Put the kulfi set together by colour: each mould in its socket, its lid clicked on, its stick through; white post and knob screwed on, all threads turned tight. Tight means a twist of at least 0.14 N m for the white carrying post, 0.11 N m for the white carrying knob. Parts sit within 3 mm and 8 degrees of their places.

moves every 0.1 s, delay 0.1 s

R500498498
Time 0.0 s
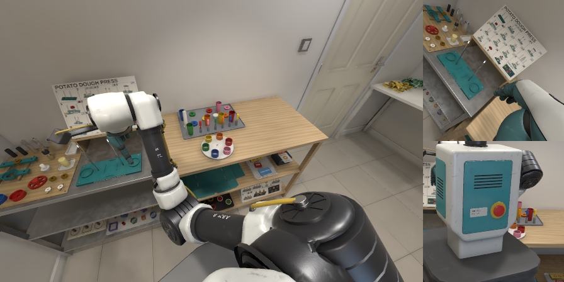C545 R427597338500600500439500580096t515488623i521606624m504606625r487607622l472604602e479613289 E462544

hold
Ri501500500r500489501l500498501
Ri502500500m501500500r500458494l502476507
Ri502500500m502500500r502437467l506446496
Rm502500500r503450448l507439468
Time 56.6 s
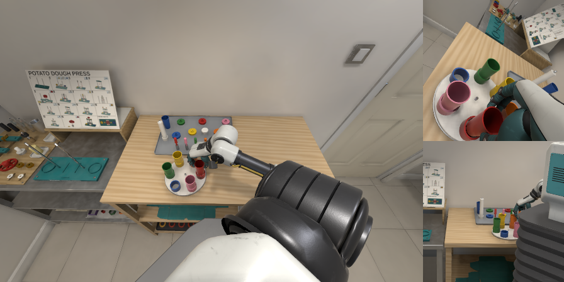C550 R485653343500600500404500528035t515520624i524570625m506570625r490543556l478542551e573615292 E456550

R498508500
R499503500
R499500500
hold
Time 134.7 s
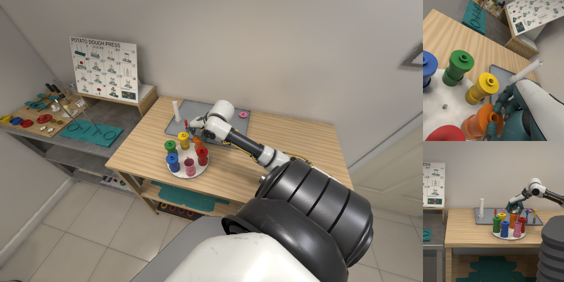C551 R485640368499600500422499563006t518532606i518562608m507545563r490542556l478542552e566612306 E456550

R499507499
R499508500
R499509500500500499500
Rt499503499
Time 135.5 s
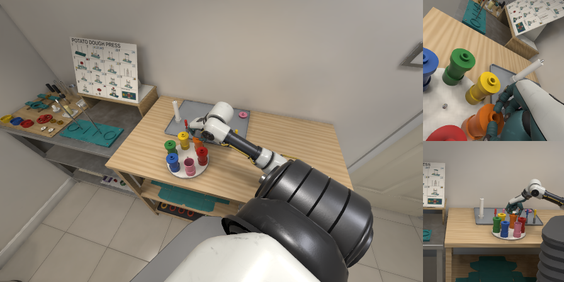C550 R484641369499600501422499563006t518532605i518562607m507545563r490543555l478542551e564614305 E456550

R500501499t500499500i500499500
R500500499t500498500i500502500
R499498499t500497501i500503500
R499493499t500498500
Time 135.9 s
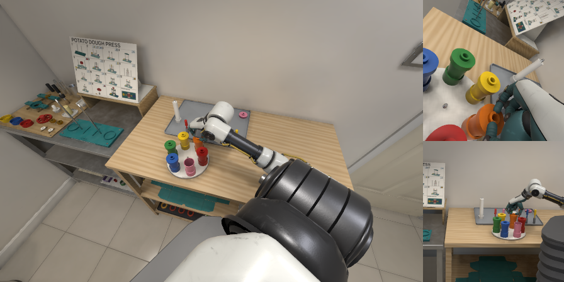C550 R485641368500600501422499563008t518531605i518563606m507545563r490543555l478542551e565614305 E456550

R499488500
R501486504500501500500t500499500m500499503r500499502l500499501
R503488510500503500500i500501501m500499507r500498506l501497503
R507490522500505500500t499499501m500499508r500499504l501498505
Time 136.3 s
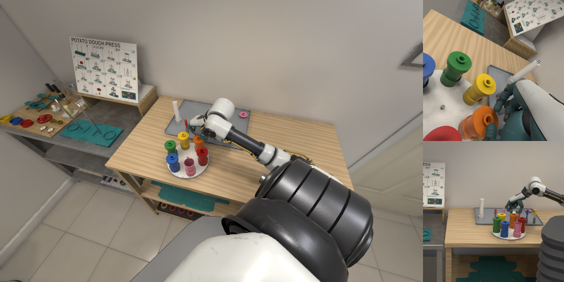C550 R485637369500600501423499563010t518529605i518565607m507544564r490542557l478541551e566611307 E456550

R512491533500507500500m500500506r500499503
R518493543500510500500m500500505r500499505
R523495550500512500500i499500500l500501503
R528499551500513500500r500500504
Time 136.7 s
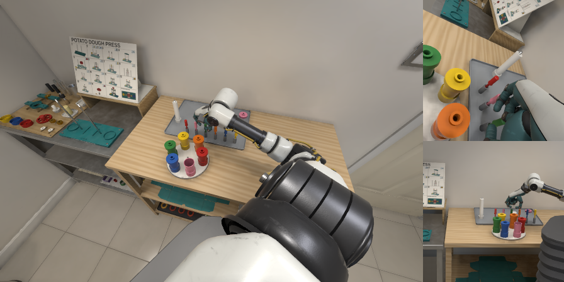C551 R491634383500600500430500571011t517528606i518566608m507543573r490540563l478539556e568605313 E456550

R531501551501513500500l500500502
R535506548501513500500r500500501
R538509547501514500500l500500501
R541512543500514499500l501500501
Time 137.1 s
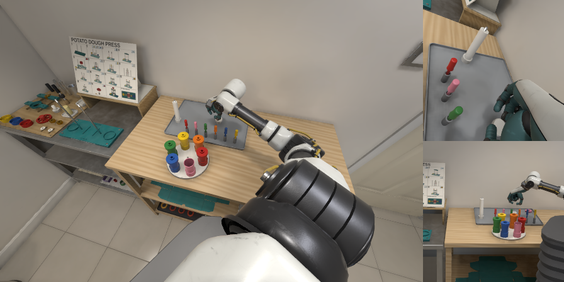C551 R504636402499600500444500583011t517528606i517566608m507543574r490540566l478540558e566600318 E456550

R543512541500514499500
R546513538501514499500
R548514535501513500500
R551515531501513500500
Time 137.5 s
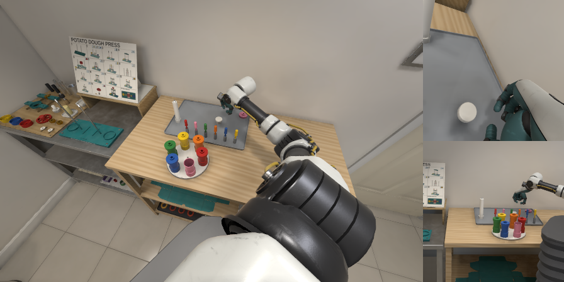C551 R522641418500600499460500592011t517528606i517566608m507543574r490540566l479540559e563599322 E456550

R551514528501513499500
R547514522501511499500
R540513517501510499500
R529512511501507499500
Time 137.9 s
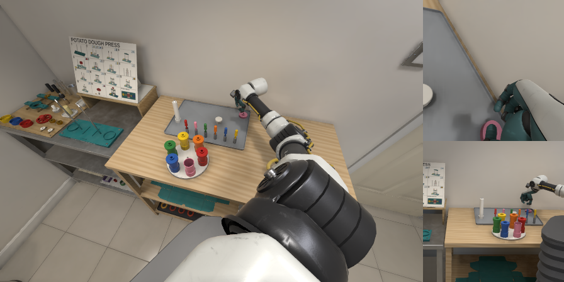C551 R539647428499600500474500597011t517528606i517566608m507543574r490540566l479540559e559597325 E456550

R518510506500504499500
R508506501
hold
hold
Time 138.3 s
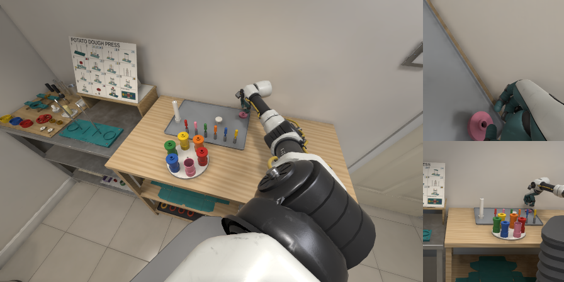C551 R548651432500600499480501598011t517528606i517566608m507543574r490540566l479540559e555596328 E456550

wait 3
R500497498
R500497497
hold
hold
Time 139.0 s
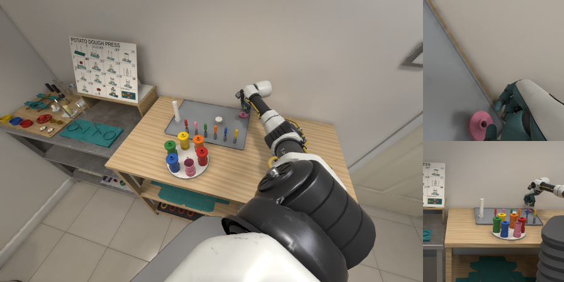C551 R548651432500600500480500598011t517528606i517566608m507543574r490540566l479540559e556596328 E456550

R500497498
hold
R500498498
R500504498
R500510498
R499515498
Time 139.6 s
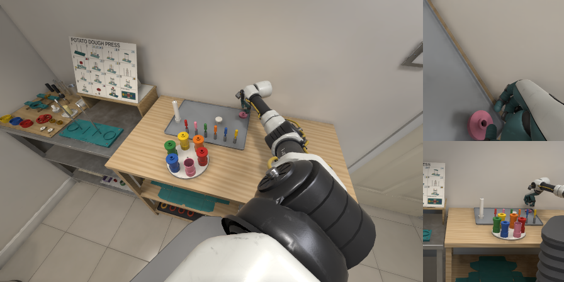C551 R548652432500600500480500598011t517528606i517566608m507543574r490540566l479540559e556596328 E456550

R498516498501500500500
R498514498
R499511497t501505500i501495500
R500506498
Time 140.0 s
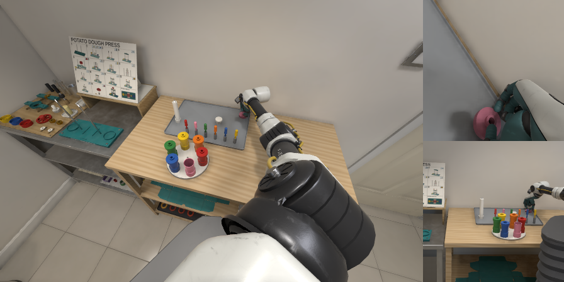C551 R548659432500600500480500598011t517528606i517566608m507543574r490540566l479540559e552598328 E456550

R500501498i500495500
Rt500498500i499500500
Rt500500499i500498499
Rt500503498i501496498m500500497r500500497l500500498
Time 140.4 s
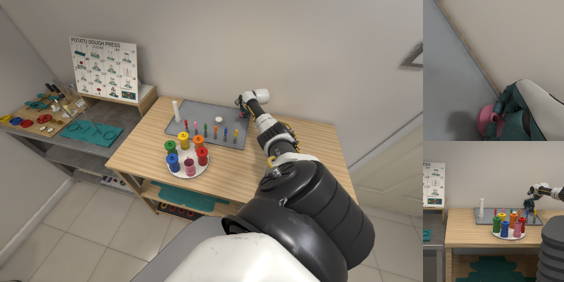C551 R548660432500600500480500598007t518530606i518562608m507543574r490540566l479540559e550598329 E456550

Rt500505498i501495498
Ri501495498m500500497r500500497l501500497
Rt500505498i501494498m500500497r500500497
Ri501493498m500500497r500500497l501500498
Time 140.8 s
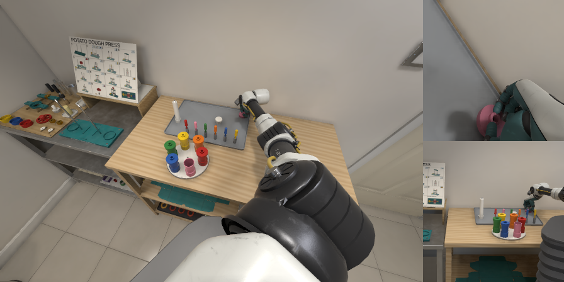C551 R548660432500600500480500598006t518531606i518562607m507543570r490540563l479540556e550598329 E456550

Rm500500497r500500497l500500498
Rm500500497r500500497l500500498
R500496497
R500490497m500500497r500501498l500501498
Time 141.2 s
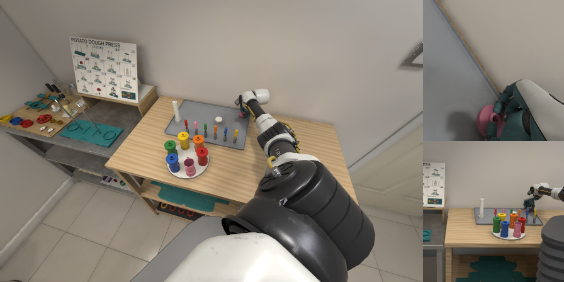C551 R548660432500600501480499598006t518531606i518562608m507544566r490540559l479540554e550598329 E456550

R498483497
R493477495500498500500
R485476490500495500500i501493496m500501498r499501499l500501499
R476475485500491500500
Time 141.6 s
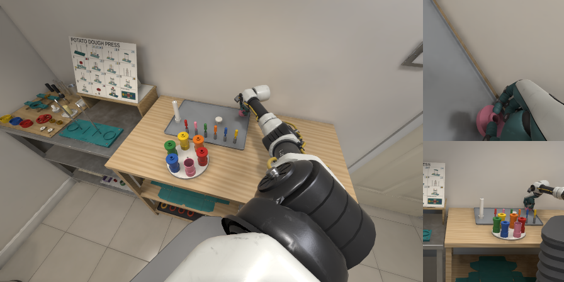C551 R546655431500600500479500598006t518532606i518562608m507544564r490541558l479541552e554597327 E456550

R467475479500487500500
R460475473500484500500m500501500r500501499l500500499
R456475468499482501500
R456475466499481501500
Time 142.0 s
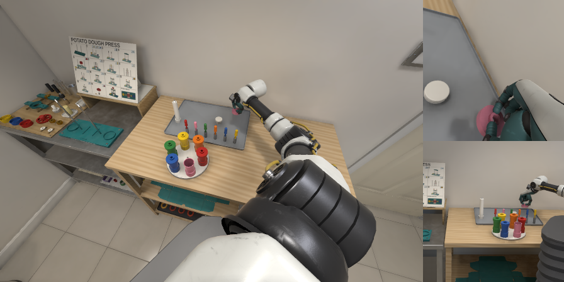C551 R535647425501600501465500593006t518532606i518562608m507545563r490541557l478542551e563597323 E456550

R457475465499480501500r500501499
R458476465500480500500
R460477464500481500500
R462478462499481501500
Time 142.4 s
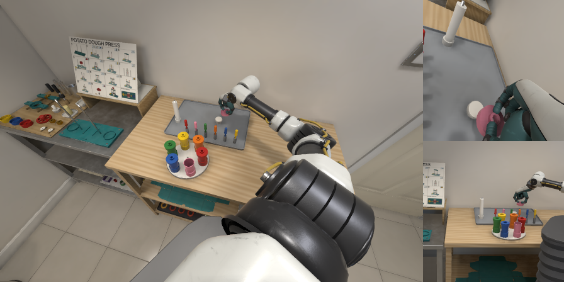C551 R518638412500600500442500581006t518532606i518562608m507545563r490542556l478542551e571592321 E456550

R464481461499481501500
R466485460499480501500
R467489459500480500500
R468492457500480500500
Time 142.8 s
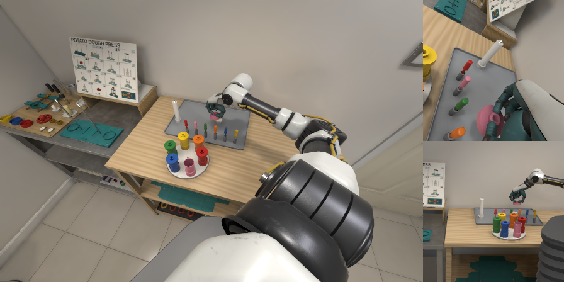C551 R504631397500600500423500564006t518532606i518562608m507545563r490543556l478542551e575587321 E456550

R470494456500481501500
R472496455499481501500
R473497453499481500500
R475498452499481500500
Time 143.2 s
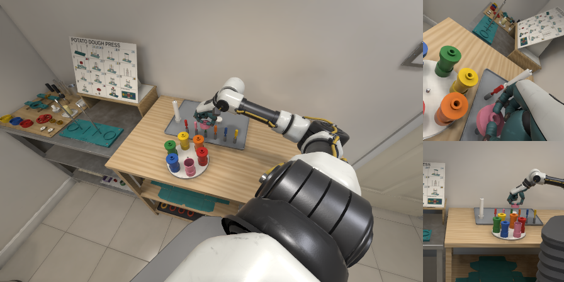C551 R491629378500600500408500539007t518532606i518562608m507545563r490543556l478542551e576587320 E456550

R476498451499481500500
R479499451500481500500
R480500450500481501500
R482502447500481501500
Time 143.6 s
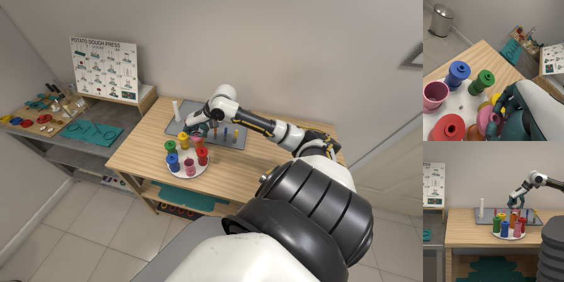C551 R482629359500600500401500514007t518532606i518562608m507545563r490543556l478542551e574594318 E456550

R485504450499482500500
R487506456499485500500t499504499r500501500
R490508466499488500500
R493510477500492500500
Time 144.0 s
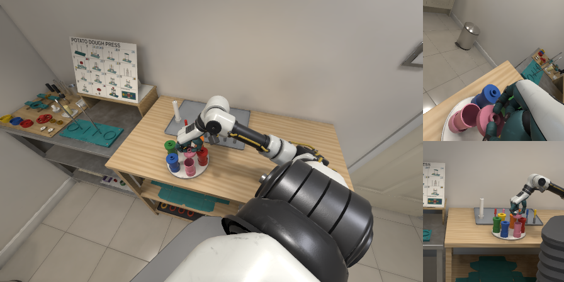C550 R477631341499600500400499491007t518532606i518562608m507545563r490543556l478542551e569605312 E456550

R496509487500495500500
R498504494
hold
hold
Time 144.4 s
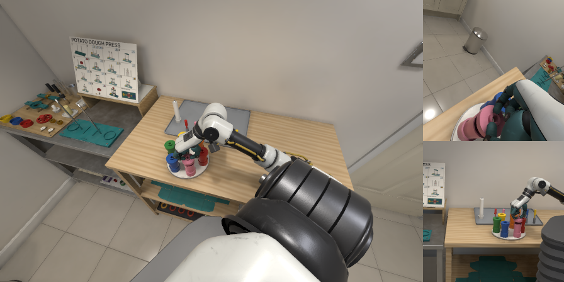C550 R476634337499600500401499485007t517532606i518562608m507545563r490543556l478542551e565612307 E456550

hold
hold
hold
R498500500
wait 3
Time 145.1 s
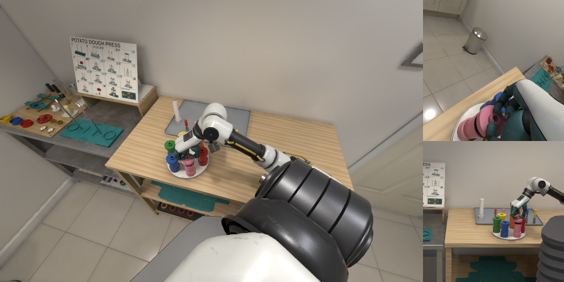C550 R476635337499600500401499485007t517532606i518562608m507545563r490543556l478542551e565613306 E456550

R499503500500500499500
R499508499
R499511499
R499510499
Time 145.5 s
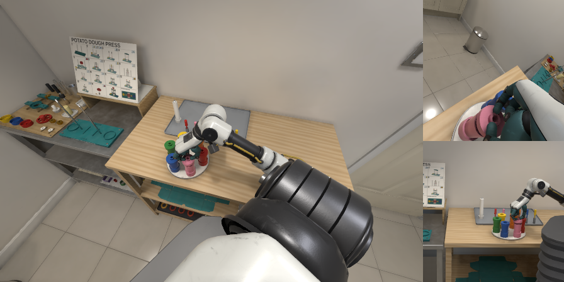C550 R476637337500600499401499485007t517532606i518562608m507545563r490543556l478542551e564614305 E456550

R499509499
R499508499
R499508499
R499508500
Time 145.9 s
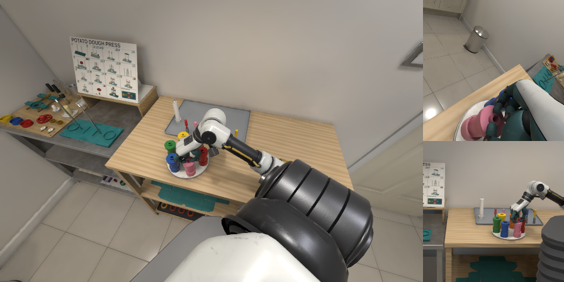C550 R476640337499600500401499485007t517531606i518561607m507545563r490543556l478542551e563617303 E456550

R500509500
R499509500
R499509500t501505498i501494498
hold
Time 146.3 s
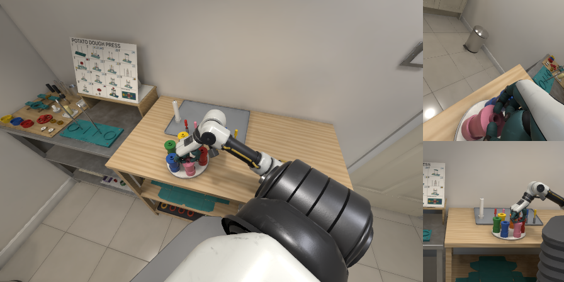C550 R475641337499600500401499485007t517532606i518562607m507545563r490543556l478542551e562617302 E456550

hold
R499505501t500502499i500497499
R499501500t499500500i500499500
R499499500t500497500i500502500
R499497500t500496501i500503500
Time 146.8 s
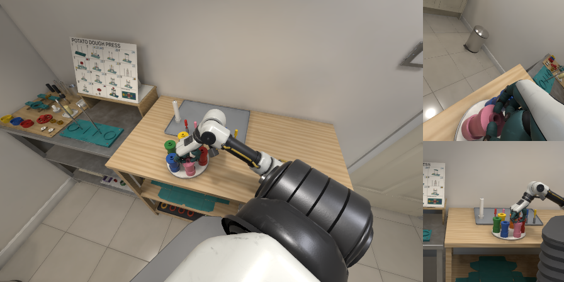C550 R476641337499600500401499485007t518532605i518562607m507545563r490543556l478542551e562617302 E456550

R499493500t500497500
R498489500
R498485503t499500500i500501501m500499505r500498503l500499504
R497485508t500500501m500498507r500499503l500499503
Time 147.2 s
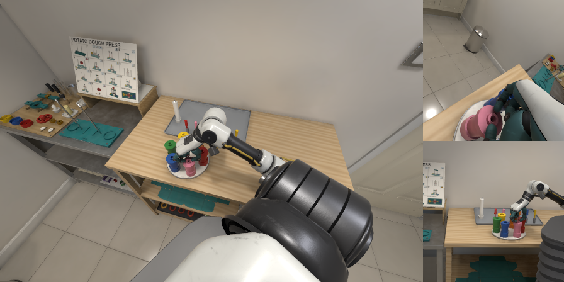C551 R476639337500600499401500485012t518528605i518565607m507545563r490543556l478542551e563616303 E456550

R496485516i499501501m500498507r500498506l501498506
R495486522m500500506r500499504l500500503
R496487521l500500503
R497489514m499500503r500500502l500500502
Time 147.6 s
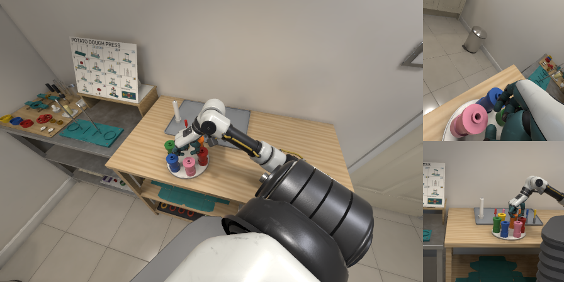C550 R475633343500600500401500485011t517528606i517566608m507543571r490541562l478540556e562612310 E456550

R498492507r500500502
Rm500500501r500500502
Rr500500502l501500501
hold
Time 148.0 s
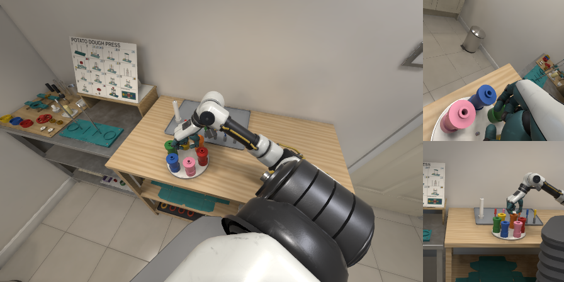C551 R474630347500600499401499485012t517528606i517566608m506543574r490541564l478540558e560611313 E456550

hold
Rr500499501
Rl500499501
Rt500497504i500504506m499500504
Rt500487514i500516515m499504521
Rt500474517i502529516m498525542
Rt499467512i505531509m500548543
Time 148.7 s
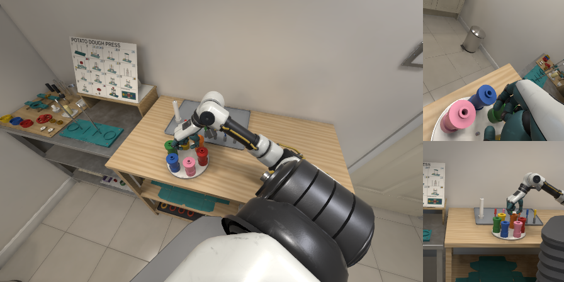C551 R474630347500600499401500485019t518524612i517573616m506543581r490540566l479539560e560611313 E456550

Rt499474503i506521501m500556527
Rt498487499i505509499m502535508
Rt498494498i502503499m501519500
Rm501507500
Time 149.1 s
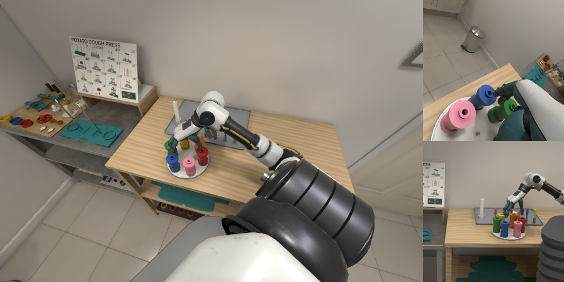C551 R474630347500600499401500485096t516490624i523605625m505599625r490540566l479539560e560611313 E456550

hold
R499499499
Rt500508502i501498500m500495500
R498498502t500518502i501491500m500488500
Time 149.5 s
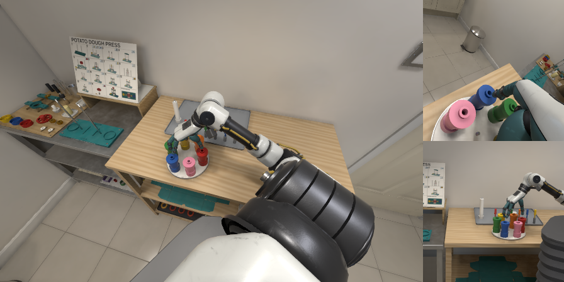C551 R474630347500600499401499485096t515488623i523601626m506606625r490540566l479539560e560611313 E456550

R498497506m500488500
R497497514501499500500t500512500i500495498m500488500
R496497521501498499500t500511500i500493499m500488500
R494497528t500513500i500489500m500488500
